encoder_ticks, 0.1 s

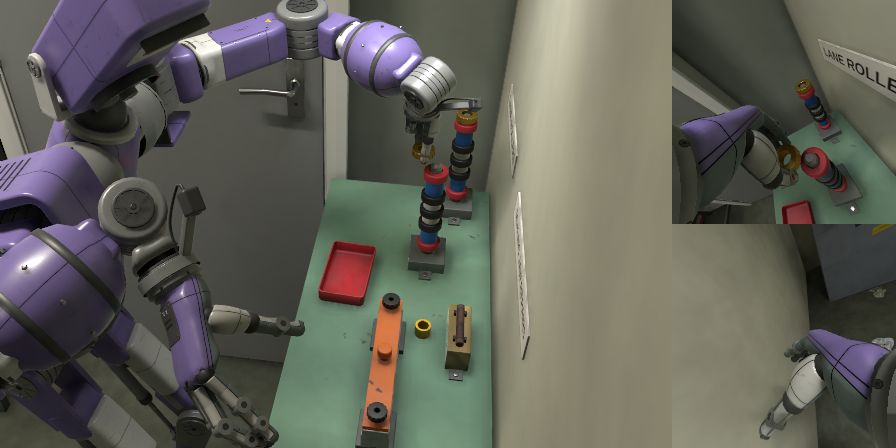R joints 42 94 14 144 64 -106 162, 397 -376 1257, 85 7 -53, -7 -97 -25, 96, tips 15 -12 123, 21 106 124, 4 106 125, -13 107 122. L joints 116 49 -95 90 67 -115 131, 516 345 1059, -1 -1 -100, 11 -99 1, 36, tips 15 -20 124, 24 -71 125, 6 -72 125, -10 -42 56. Torso joints 472. Base. Camera 519 -823 1852, -11 75 -65, 99 15 0
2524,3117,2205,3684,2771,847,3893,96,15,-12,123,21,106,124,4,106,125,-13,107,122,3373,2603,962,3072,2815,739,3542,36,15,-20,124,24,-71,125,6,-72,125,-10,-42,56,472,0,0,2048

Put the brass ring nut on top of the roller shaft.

2525,3112,2203,3686,2767,844,3891,96,15,-12,123,21,106,124,4,106,125,-13,107,122,3393,2549,916,2981,2835,773,3533,21,16,-38,120,23,-62,123,6,-63,122,-10,-42,56,473,0,0,2048
